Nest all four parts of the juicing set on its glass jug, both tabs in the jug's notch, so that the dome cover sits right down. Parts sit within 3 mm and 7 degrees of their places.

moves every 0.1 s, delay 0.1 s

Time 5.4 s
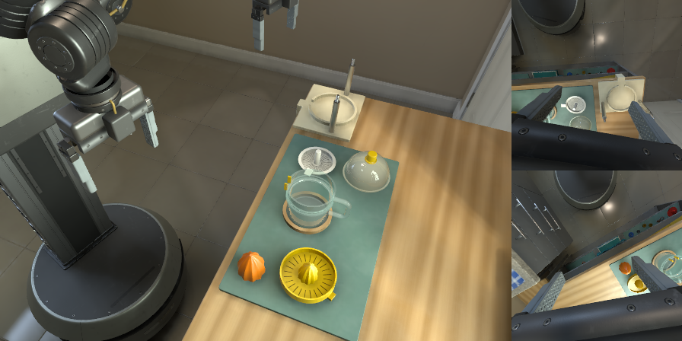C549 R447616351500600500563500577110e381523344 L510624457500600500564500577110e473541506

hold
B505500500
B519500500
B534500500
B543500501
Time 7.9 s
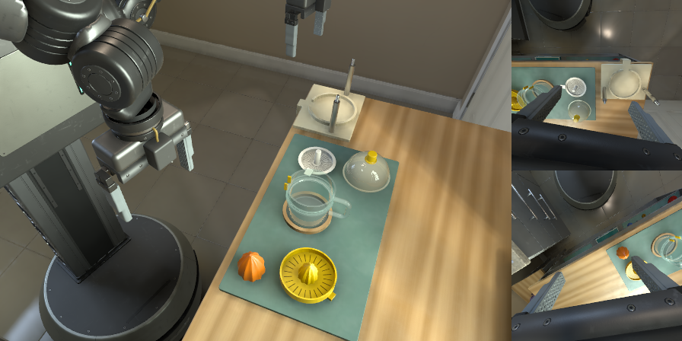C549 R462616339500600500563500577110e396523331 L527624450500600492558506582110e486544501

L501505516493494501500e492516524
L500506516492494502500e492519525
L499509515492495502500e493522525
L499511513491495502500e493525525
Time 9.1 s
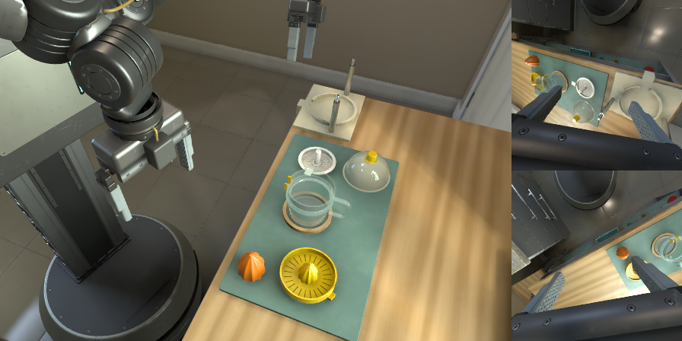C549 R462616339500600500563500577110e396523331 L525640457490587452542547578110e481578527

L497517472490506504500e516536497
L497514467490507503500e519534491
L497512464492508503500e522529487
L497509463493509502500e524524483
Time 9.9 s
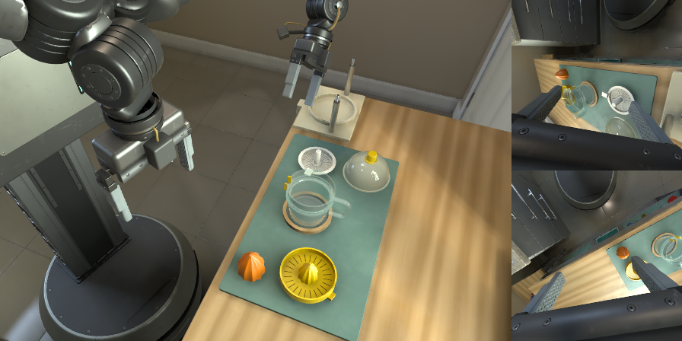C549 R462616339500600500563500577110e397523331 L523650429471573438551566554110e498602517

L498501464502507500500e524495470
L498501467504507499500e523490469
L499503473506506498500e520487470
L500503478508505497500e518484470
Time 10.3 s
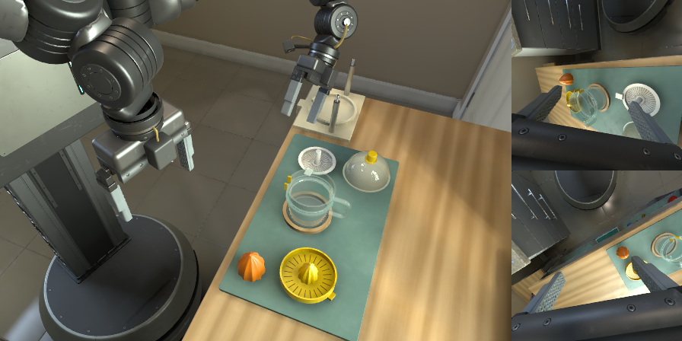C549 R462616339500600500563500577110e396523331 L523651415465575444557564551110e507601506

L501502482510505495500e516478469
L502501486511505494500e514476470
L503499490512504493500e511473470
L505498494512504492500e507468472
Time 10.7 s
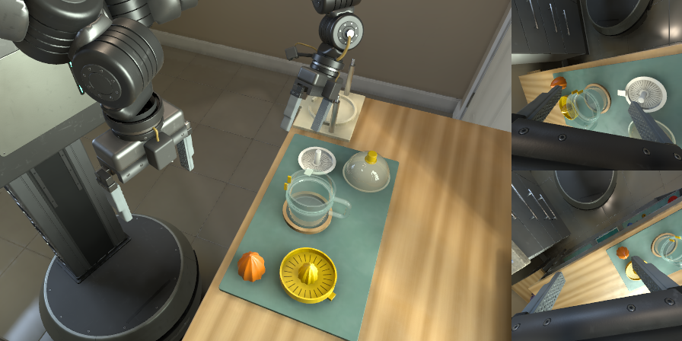C549 R462616339500600500563500577110e396524331 L523652408467585459565552555110e514593493

L508496498513504491500e504465474
L510494502513503490500e502467475
L511492505512502490500e499468478
L513491508511501490500e497470480
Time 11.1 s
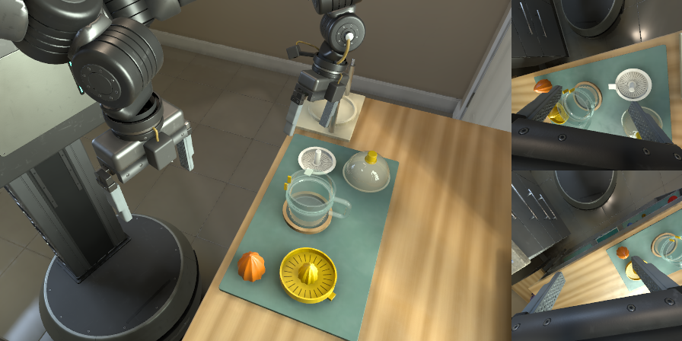C549 R462616339500600500563500577110e396523331 L527650408477594476573533560110e517579482

L513489509511500490500e495471483
L513488510510499491500e494473485
L512488510509499492500e493475488
L511488510507499493500e493479490
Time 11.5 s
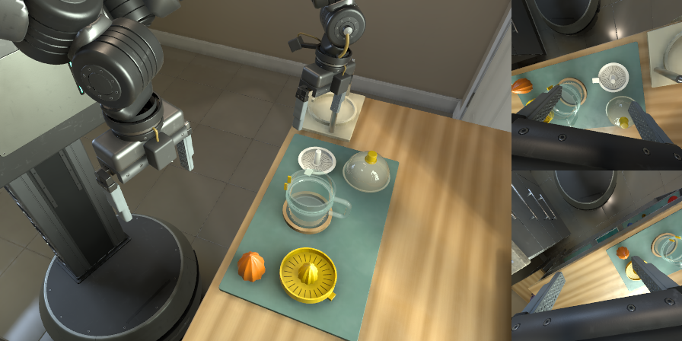C549 R462616339500600500563500577110e396524331 L532645412490599491576514564110e515567475

L509489509506499494500e494483493
L508491508505499495500e495486494
L506493505504499496500e496489495
L503496503e497493497
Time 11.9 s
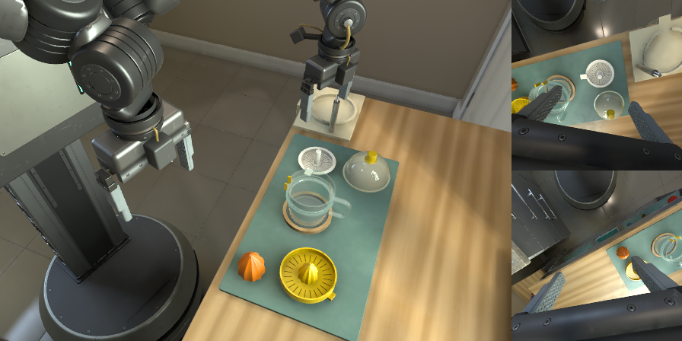C549 R462616339500600500563500577110e396523331 L536641416498600499576502565110e512560472

L501498501501500499500
hold
hold
L500514500500500500460
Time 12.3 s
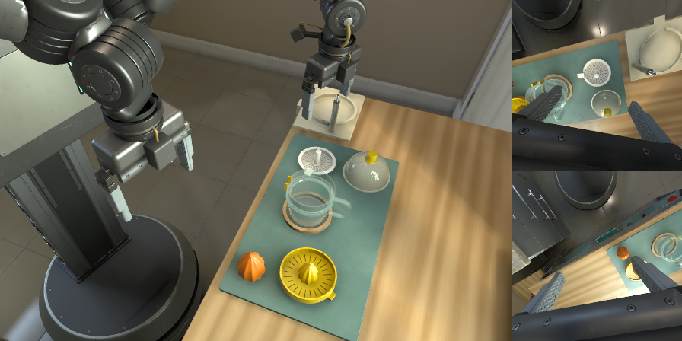C549 R462616339500600500563500577110e396523331 L537640416500600500576500566110e511558471

L500528500500500500460
L500540500500500500460
L501542500500500500460
L500544500500500500460e512530500
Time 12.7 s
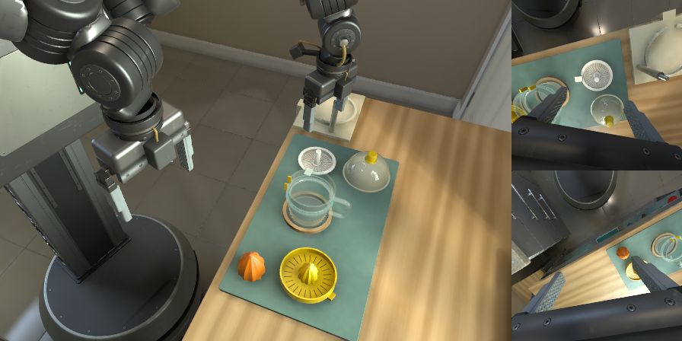C549 R462616339500600500563500577110e396523331 L537653416500600500576500565086e514563470

L499543500499500499461e512534501
L499537500e510532502
L500528500
L500516500500500500500
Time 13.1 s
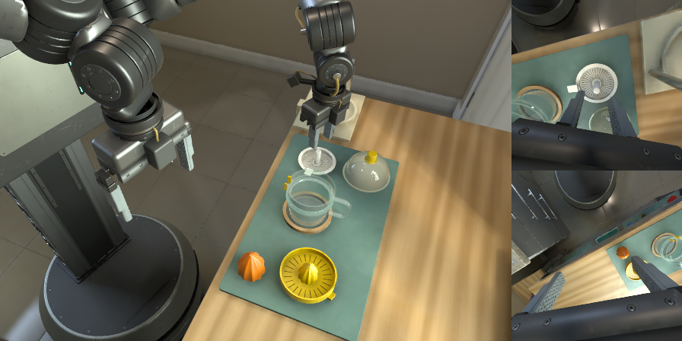C549 R462616339500600500563500577110e396523331 L537669416500600500576500565040e519576470

hold
hold
hold
L500512500
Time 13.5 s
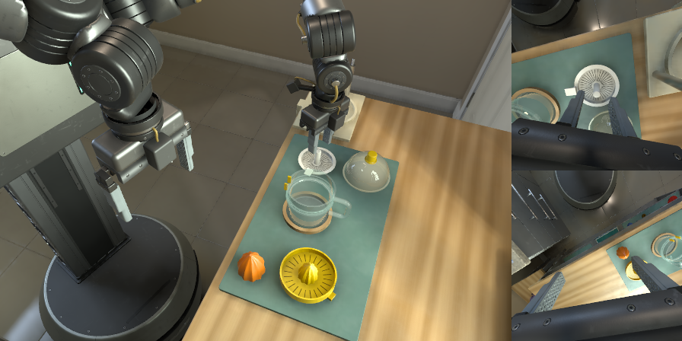C549 R462616339500600500563500577110e396523331 L537672416500600500576500565040e520579470

L500525500500500500487
L499527500
L500520500
L500510500
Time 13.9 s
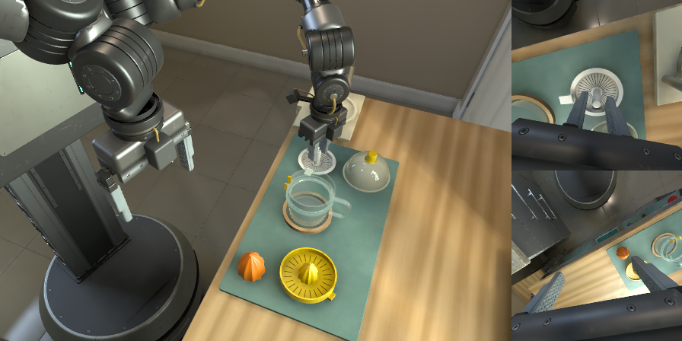C549 R462616339500600500563500577110e396523331 L537681416500600500576500565027e521583468

hold
hold
L499500500500500500473
L500500500
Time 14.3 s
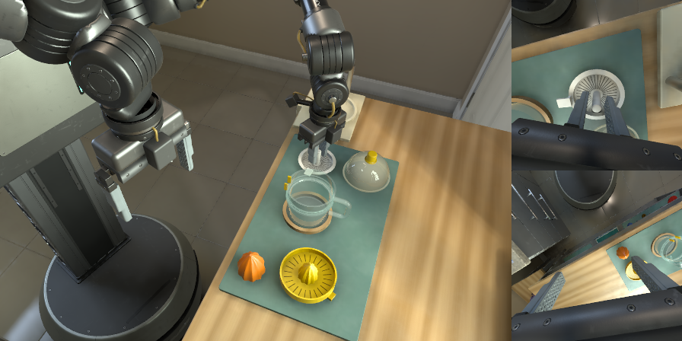C549 R462616339500600500563500577110e396523331 L537682416500600500576500565020e521585468

hold
hold
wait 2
L500482500500502500500
L499463499500505500500
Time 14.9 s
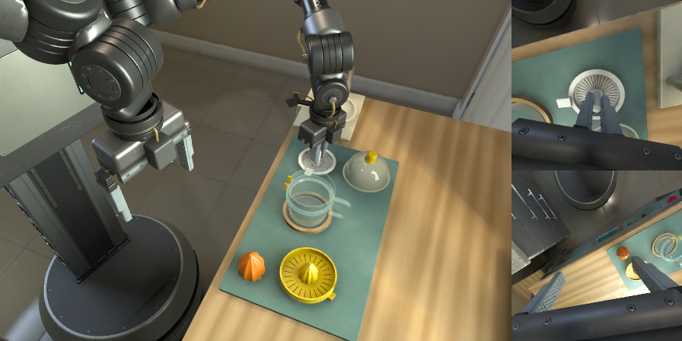C549 R462616339500600500563500577110e396523331 L537682416500600500576500565012e521585468

L499450497500518500500
L498448493500532500500
L495452482500542500500
L492461470501546500500
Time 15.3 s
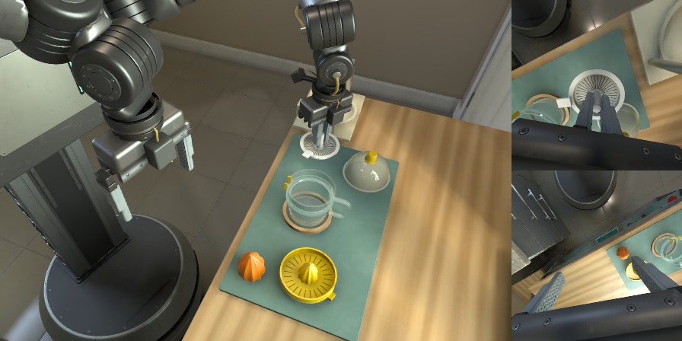C549 R462616339500600500563500577110e396523331 L537664415501600499590500544012e519575470

L490474458501548500500e496475461
L489485451500549500500e496480454
L488496448500548500500e497488452
L487502449500544500500e497494452
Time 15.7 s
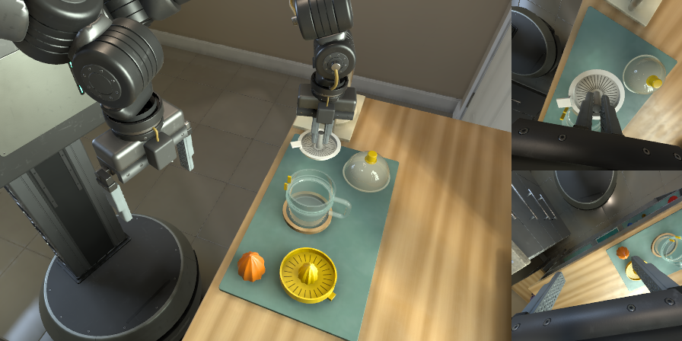C549 R462616339500600500563500577110e396524331 L533653399500600500597500477012e517565456

L488507455499533500500e496498455
L491508464499519500500e497503466
L495506479e498503481
hold
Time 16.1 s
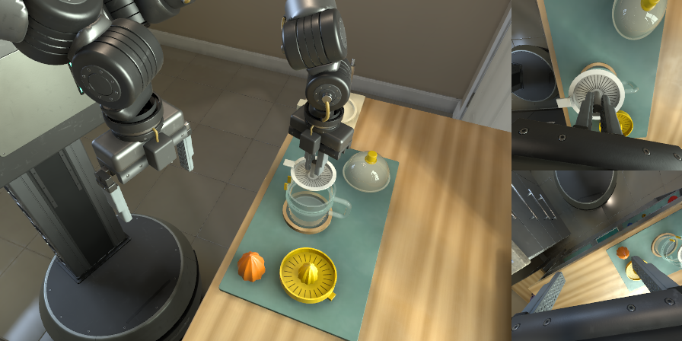C549 R462616339500600500563500577110e396524331 L528655380500600500576500434012e515564438

hold
hold
L500505500500501500500
L500511500
